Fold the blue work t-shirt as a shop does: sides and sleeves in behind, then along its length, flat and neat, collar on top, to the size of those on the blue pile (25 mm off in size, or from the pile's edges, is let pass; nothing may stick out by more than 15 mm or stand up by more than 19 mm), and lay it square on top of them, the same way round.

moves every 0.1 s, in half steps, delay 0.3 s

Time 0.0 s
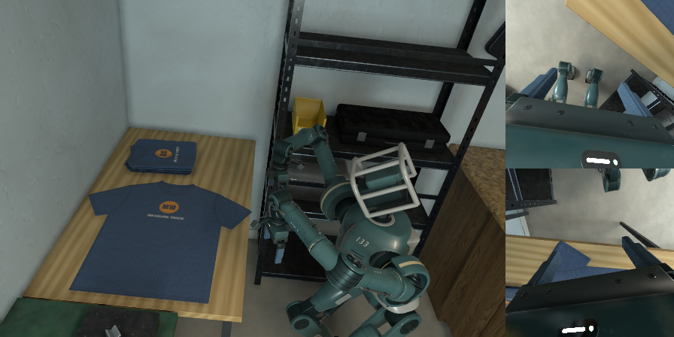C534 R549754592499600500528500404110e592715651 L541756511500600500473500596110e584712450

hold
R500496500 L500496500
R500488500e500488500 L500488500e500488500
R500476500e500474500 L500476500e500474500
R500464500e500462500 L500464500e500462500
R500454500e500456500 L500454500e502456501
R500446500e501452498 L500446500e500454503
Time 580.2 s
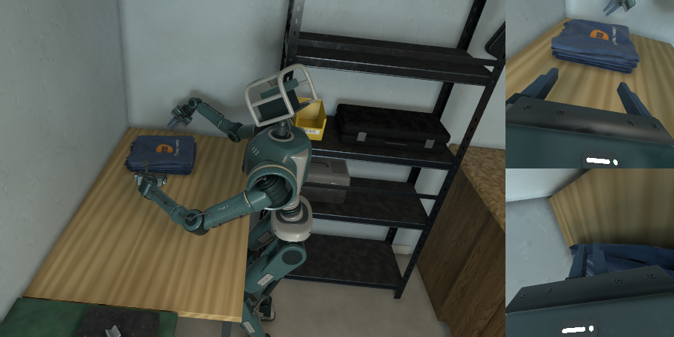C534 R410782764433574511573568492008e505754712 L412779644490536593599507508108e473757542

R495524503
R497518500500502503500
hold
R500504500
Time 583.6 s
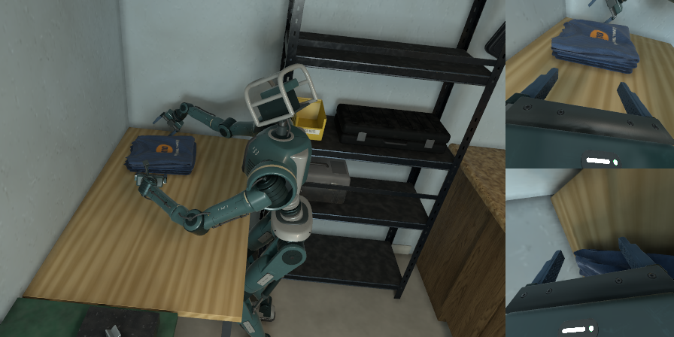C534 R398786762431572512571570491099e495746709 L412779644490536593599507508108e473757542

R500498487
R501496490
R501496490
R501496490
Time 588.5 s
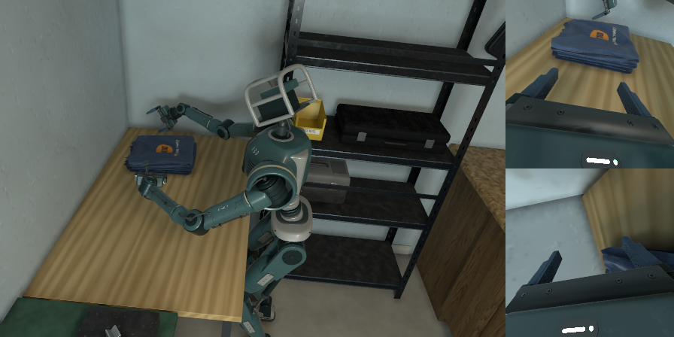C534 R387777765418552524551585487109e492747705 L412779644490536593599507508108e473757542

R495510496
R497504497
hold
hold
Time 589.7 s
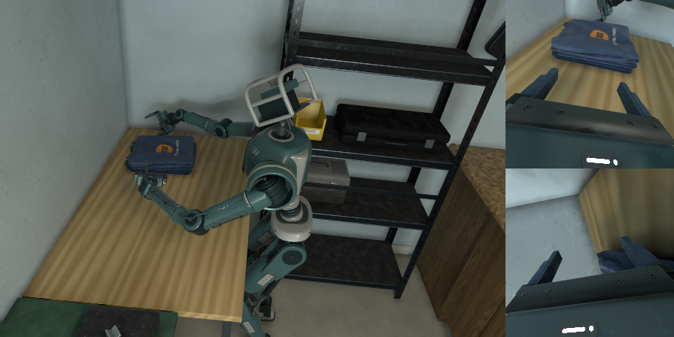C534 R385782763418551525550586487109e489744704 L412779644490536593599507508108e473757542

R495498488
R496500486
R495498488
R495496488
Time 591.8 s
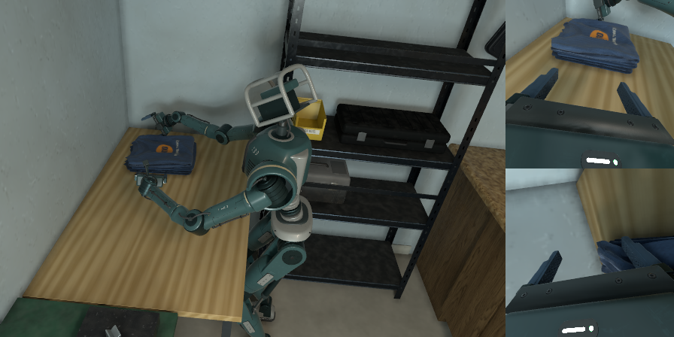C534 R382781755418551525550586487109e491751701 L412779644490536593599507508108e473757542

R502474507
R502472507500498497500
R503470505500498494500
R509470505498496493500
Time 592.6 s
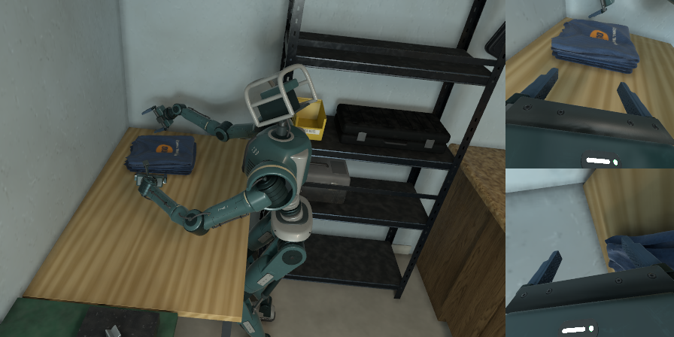C534 R384771758420556522554583487109e491747704 L412779644490536593599507508108e473757542

R527484499496494489500
R528490498498494487500
R525490498498494487500
R523494498498496490500
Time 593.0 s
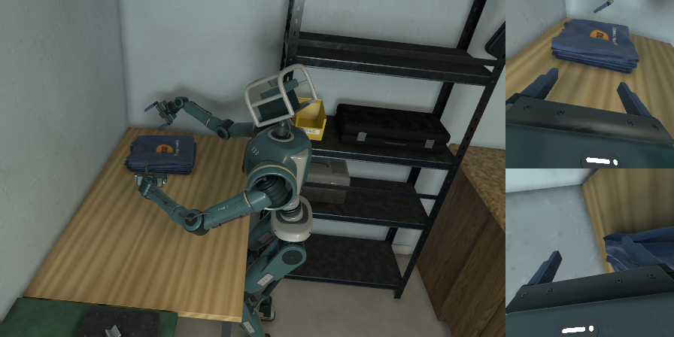C534 R390767758424563518562578488109e493747706 L412779644490536593599507508108e473757542

R517496499498496493500
R511498499500498494500
hold
hold
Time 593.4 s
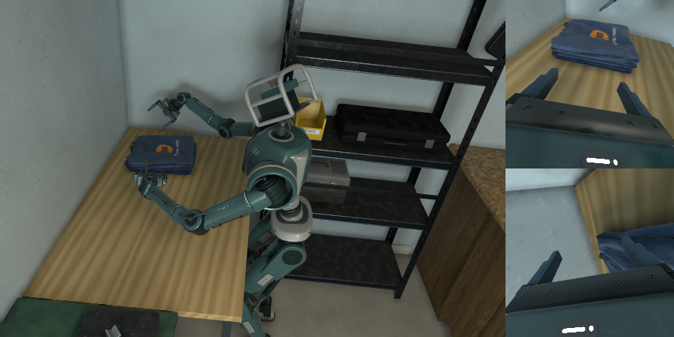C534 R394765758428568515568573490109e494746708 L412779644490536593599507508108e473757542

hold
R506500500498500499500
R513500498498500499491
R521500494500498497500
R526502491500498494484
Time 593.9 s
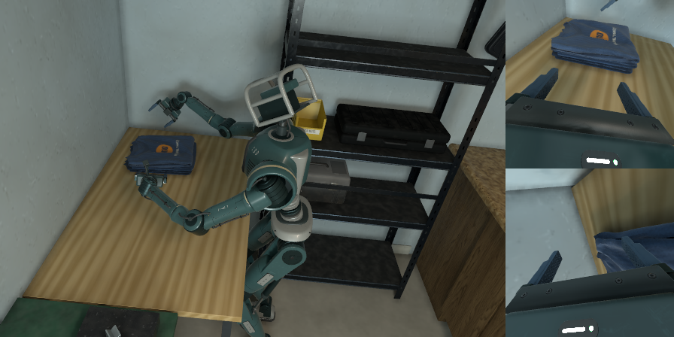C534 R395765757429569515569572490109e494746709 L412779644490536593599507508108e473757542

R530502489498498493500
R536504489498498490489e518520500
R542506488498498490500
R543506487498498487487
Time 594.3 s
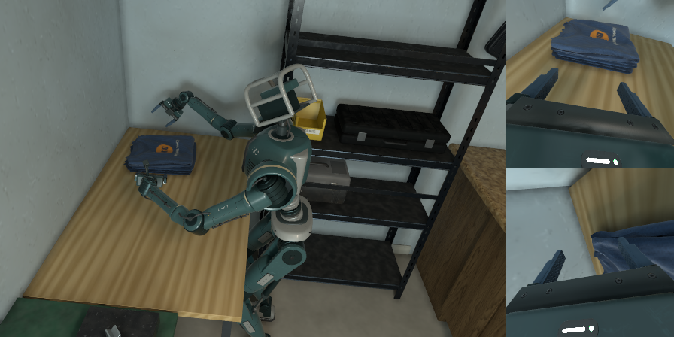C534 R400765756431571513571570490091e498750710 L412779644490536593599507508108e473757542

R544508488497498485500
R543508490497498485485
R544510488497498485500
R544512488497496482484
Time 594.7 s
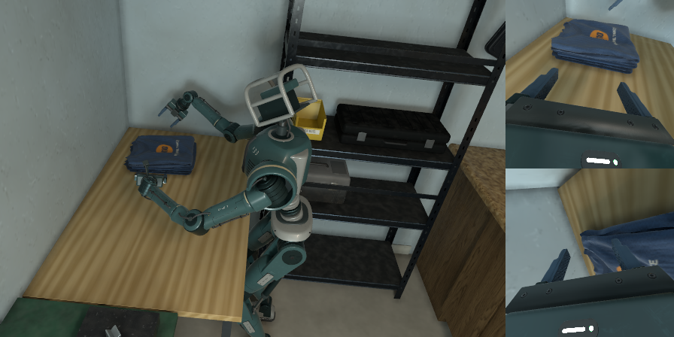C534 R408766754437577512576564490069e503753711 L412779644490536593599507508108e473757542

R544514488496496480500
R544516488494496479483
R546516489495498478500
R545516491497498476484
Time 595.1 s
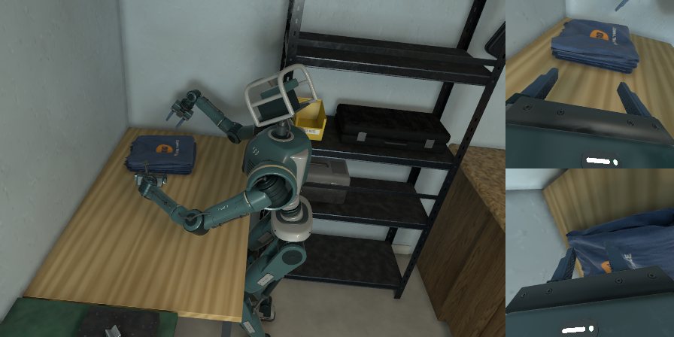C534 R419769751448585508585552491044e507755713 L412779644490536593599507508108e473757542

R542520491497496476500
R541524493495496475488
R538528493497496473500
R531526495495496475496
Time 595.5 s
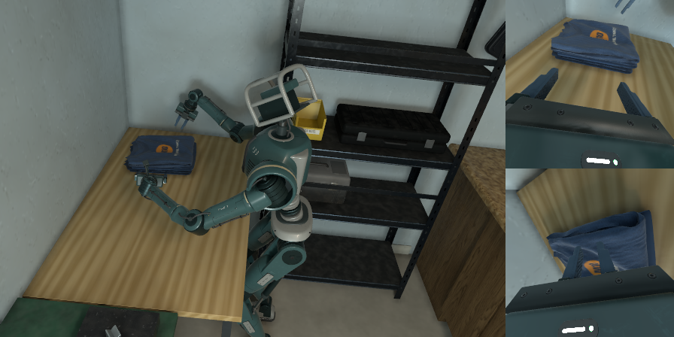C534 R427772749461592506591539491019e509754715 L412779644490536593599507508108e473757542

R525526495495498478500
R521522497497498482495
R515516497499498486500
R511510499498498490500
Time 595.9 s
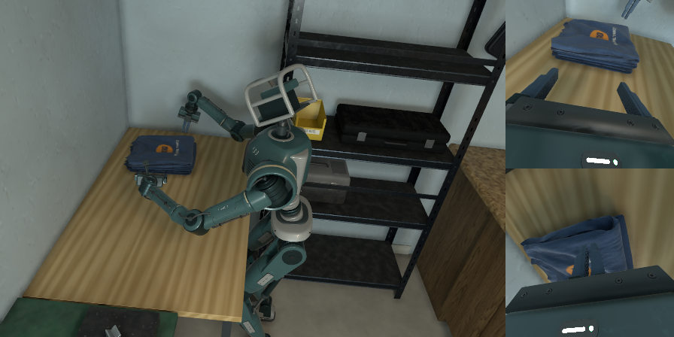C534 R434778748478598502597522493003e509753715 L412779644490536593599507508108e473757542

R506506500500500494500
hold
hold
hold
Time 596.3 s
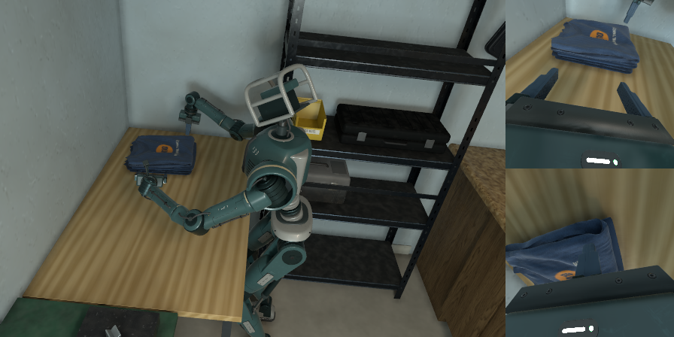C534 R438781748487599500599513494000e508752715 L412779644490536593599507508108e473757542

R500502500
R500504500
R500508500
R500510500
R500512500
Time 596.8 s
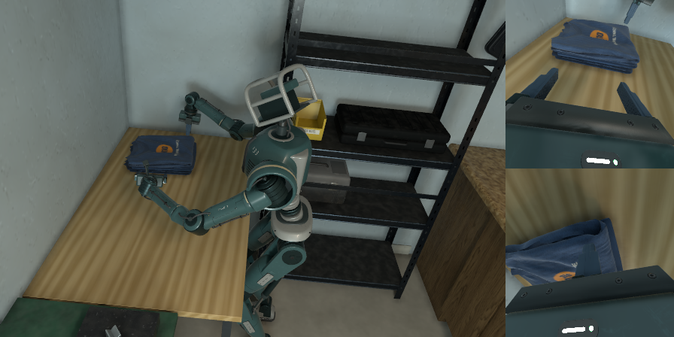C534 R438782748488599501599512494000e508752715 L412779644490536593599507508108e473757542

R500512500
R502514501
R502514501
R502514501
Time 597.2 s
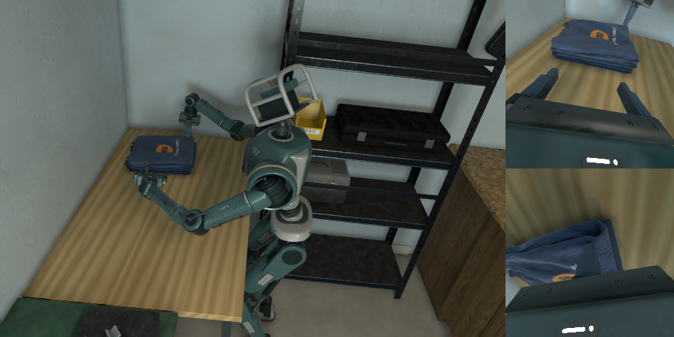C534 R438784748488599501599512494000e508753715 L412779644490536593599507508108e473757542

R502514504
R503514505
R505512507
R503512508
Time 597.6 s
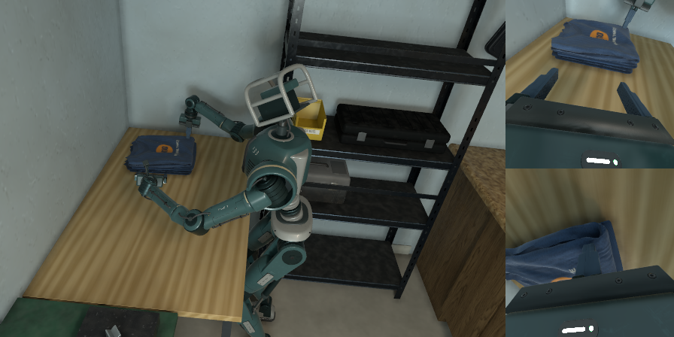C534 R438787748488599501599512494000e509754715 L412779644490536593599507508108e473757542

R503512508
R505512507
R506512508
R506512508
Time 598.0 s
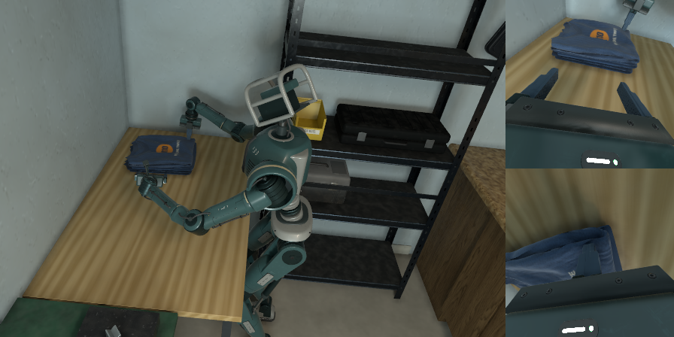C534 R439790750488599501599512494000e510755715 L412779644490536593599507508108e473757542

R506510508
R505508507
R506508505
R505506504
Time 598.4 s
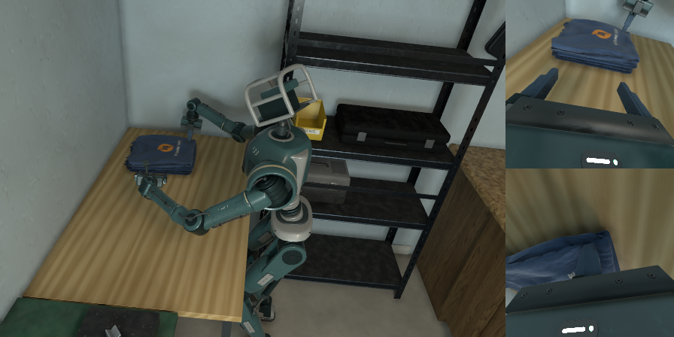C534 R440792751488599501599512494000e511755715 L412779644490536593599507508108e473757542

R505504504
hold
hold
hold
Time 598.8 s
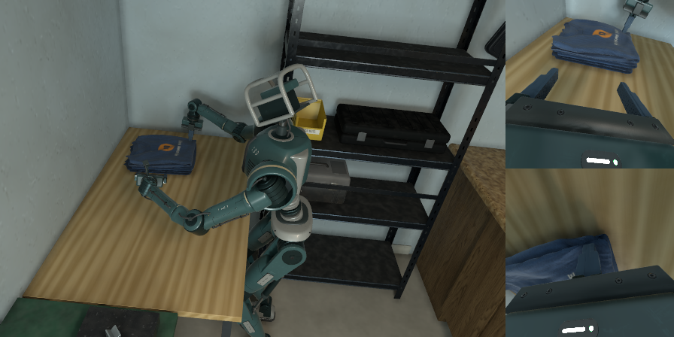C534 R441793752488599501599512494000e512755716 L412779644490536593599507508108e473757542

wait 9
R499498502
R499494502
R500488500
R500480500
R500474500
R499470502
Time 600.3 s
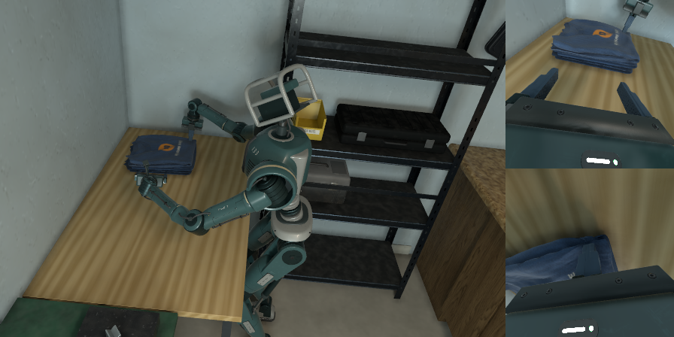C534 R441792752488599501599512494000e511755716 L412779644490536593599507508108e473757542

R497468500500498503500
R494468498e493496496
R490470497500500506500
R485470495499500507500
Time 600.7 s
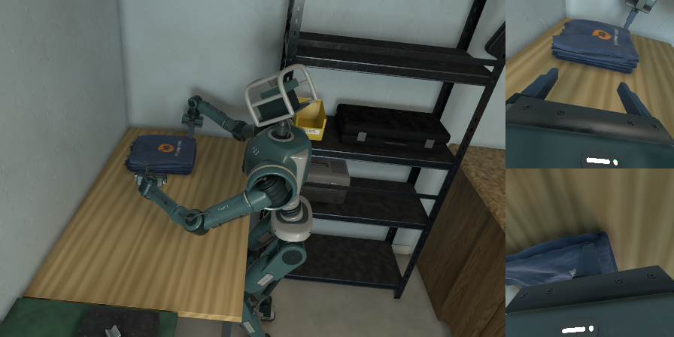C534 R441786752487599501599513494000e511753717 L412779644490536593599507508108e473757542

R487472497501498508500 L500500500
R487472497501498508500
R485476495501498508500
R485480495501500508500
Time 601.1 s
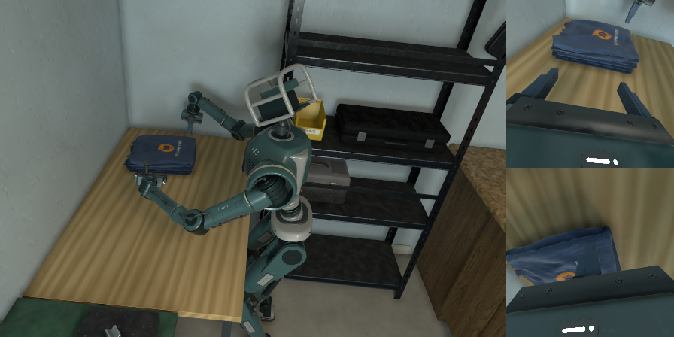C534 R438779751482598501598518495000e509752717 L412779644490536593599507508108e473757542

R490486497499500507500
R494492498500500506500
R496496499
hold
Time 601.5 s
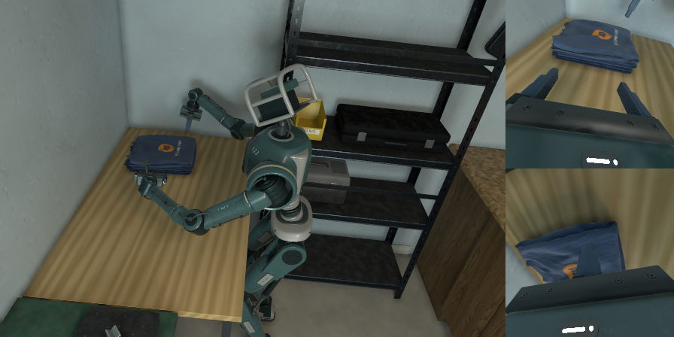C534 R436775751477597501597523496000e509752716 L412779644490536593599507508108e473757542

hold
hold
R496500502500496500510
R490500505500494503521
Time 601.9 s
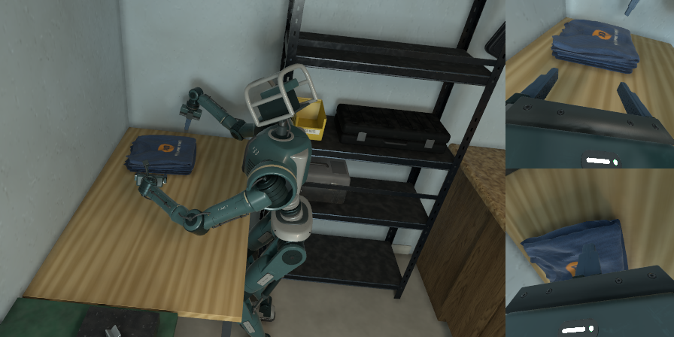C534 R435774750476597501597524496000e509752716 L412779644490536593599507508108e473757542

R482500508503490505500
R478502510505486507530
R473500513506482508500
R469502515506482508535
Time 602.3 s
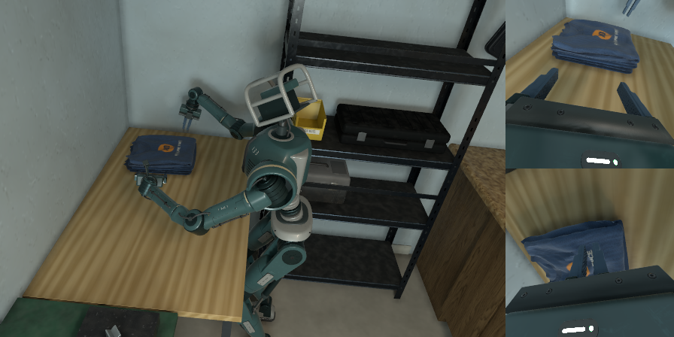C534 R433774752473596501596527502025e508751716 L412779644490536593599507508108e473757542

R464502517508480509500
R462504517508478509539
R462504517509478511500
R462506517509478511540
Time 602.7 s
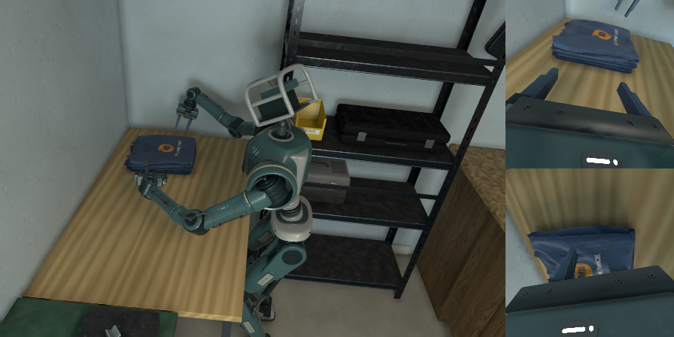C534 R426775755467594502593532517061e505748716 L412779644490536593599507508108e473757542

R463510516509480511533
R466514515509482511526
R478524510506488508500
R489532507503494503500
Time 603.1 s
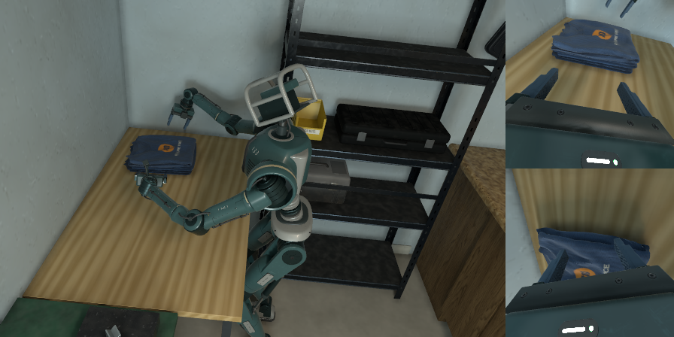C534 R419776758461592502588537531092e501744715 L412779644490536593599507508108e473757542

R497538503
R500536500
R501532498
R500526500
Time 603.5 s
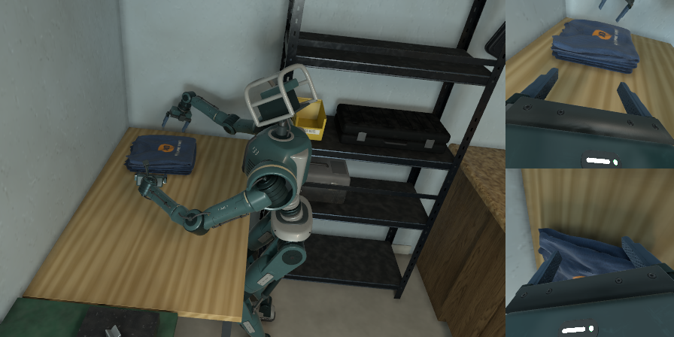C534 R415782759458591503585538537109e499743714 L412779644490536593599507508108e473757542

R500520500
R500514500
R500508500
hold
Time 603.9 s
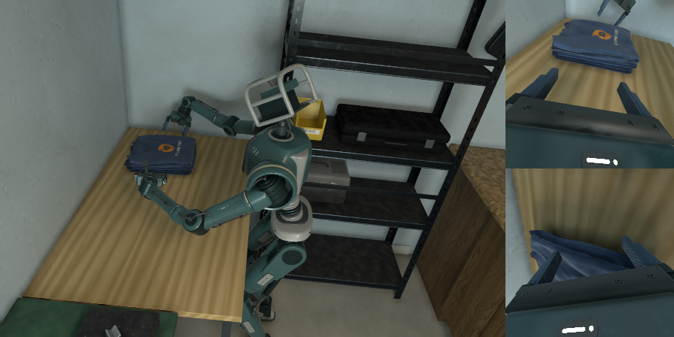C534 R415788759458591503585538537109e499745713 L412779644490536593599507508108e473757542

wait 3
R500500497
R500500494
R501500493
R501500490
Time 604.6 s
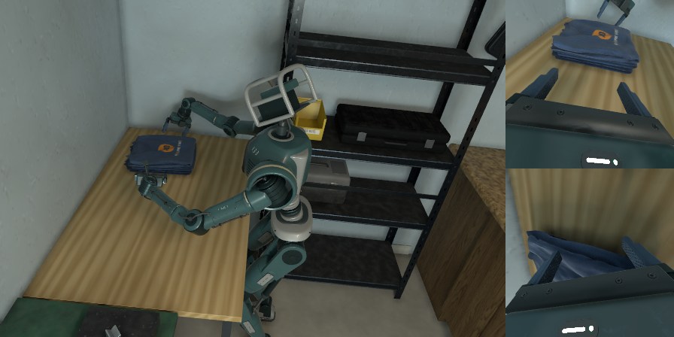C534 R415789759458591503585538537109e499745713 L412779644490536593599507508108e473757542

R499498489
R499500489
R500500487
R499500486
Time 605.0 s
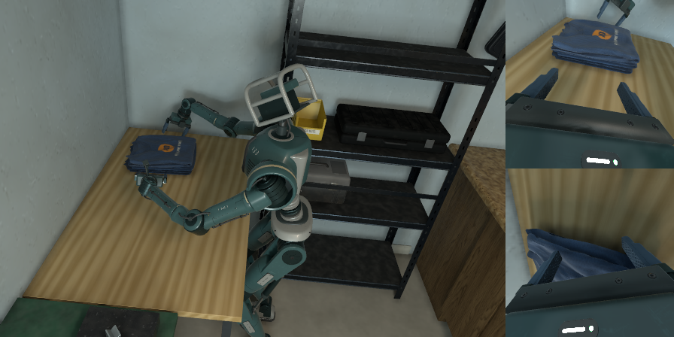C534 R415789757458591503585538537109e500747713 L412779644490536593599507508108e473757542

R498498487
R499498489
R499496489
R498496487
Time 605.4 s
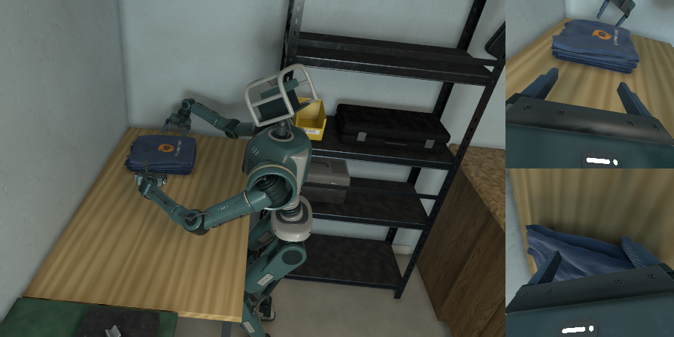C534 R415789755458591503585538537109e501749713 L412779644490536593599507508108e473757542

R498496487
R498498487
R499498489
R498498490
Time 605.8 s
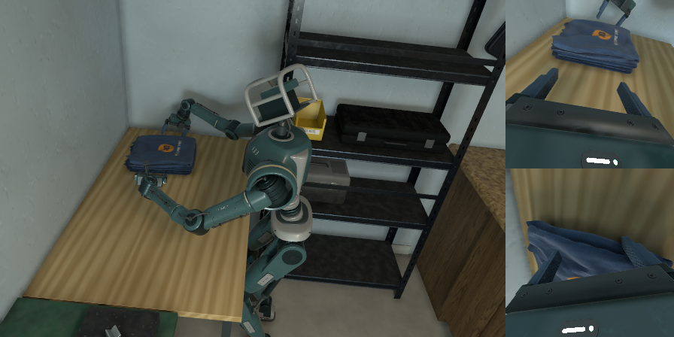C534 R415788752458591503585538537109e502751712 L412779644490536593599507508108e473757542

R499498492
R500500494
R501500496
R500500497
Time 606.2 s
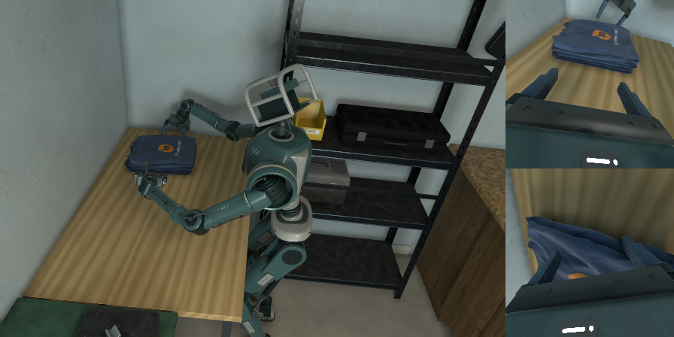C534 R415787750458591503585538537109e503752712 L412779644490536593599507508108e473757542

hold
hold
hold
hold
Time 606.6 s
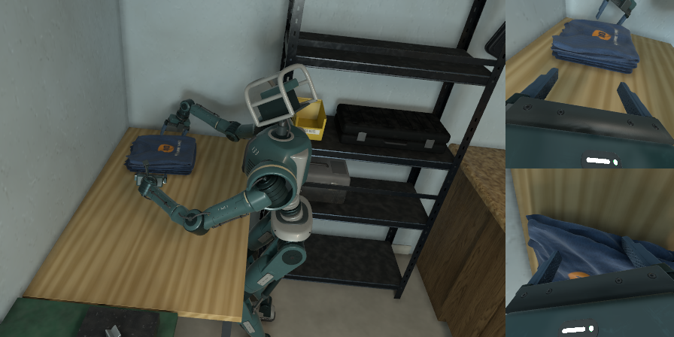C534 R415787749458591503585538537109e503752712 L412779644490536593599507508108e473757542

hold
R499500504
R501500508
R500498516
R499498520
R495498525502498501500
R493500526502496501500
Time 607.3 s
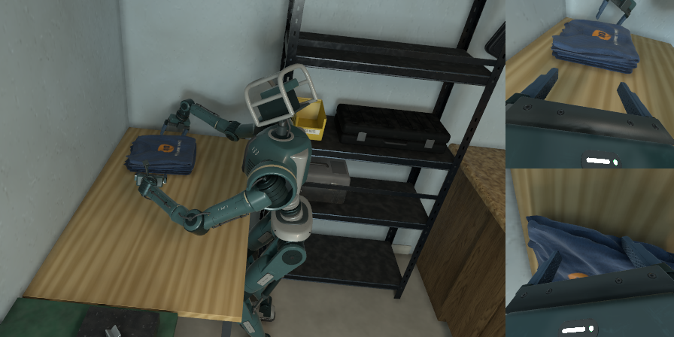C534 R415787751458591503585538537109e502751712 L412779644490536593599507508108e473757542

R485498527505492504500
R478498523506488508500
R474500512508486509500
R472502505508484509500
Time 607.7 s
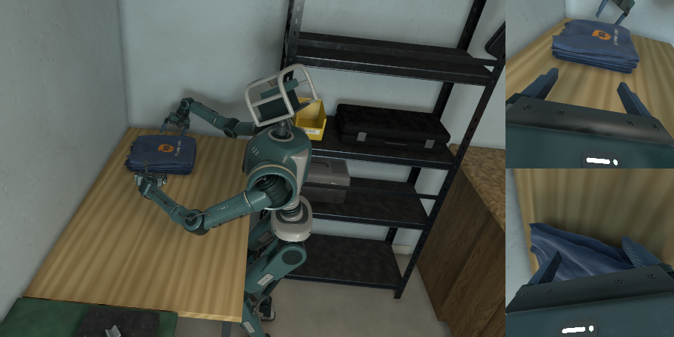C534 R413787756457590503583539540109e499746713 L412779644490536593599507508108e473757542

R471502497509484511500
R474500493508486512500
R478502492507488511500
R482502490505488507500
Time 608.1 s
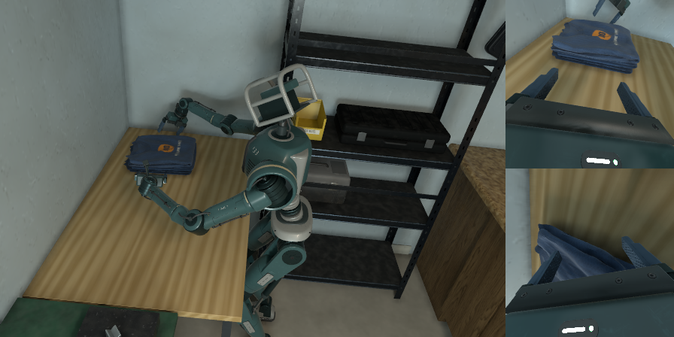C534 R407787757450587502575542552109e495742711 L412779644490536593599507508108e473757542

R486502488503492505500
R489500491502494504500
hold
hold
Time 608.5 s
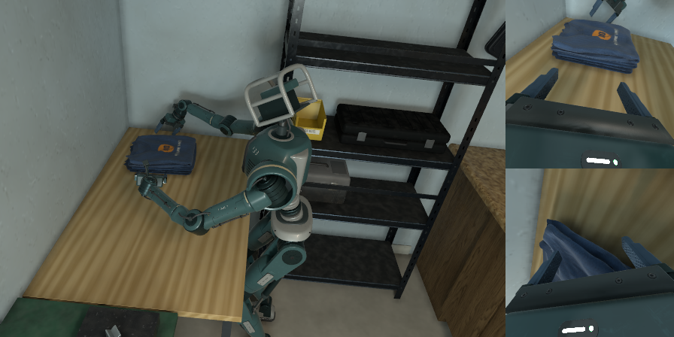C534 R403787755445583502568544559109e495743710 L412779644490536593599507508108e473757542

R500500500
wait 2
R500500497
hold
R500500494
R499500492
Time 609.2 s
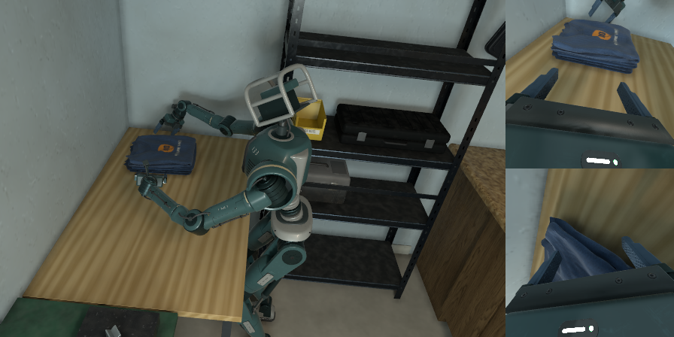C534 R403787755444583501567544560109e495744710 L412779644490536593599507508108e473757542

R499500489
R499500489
R499500489
R500500487
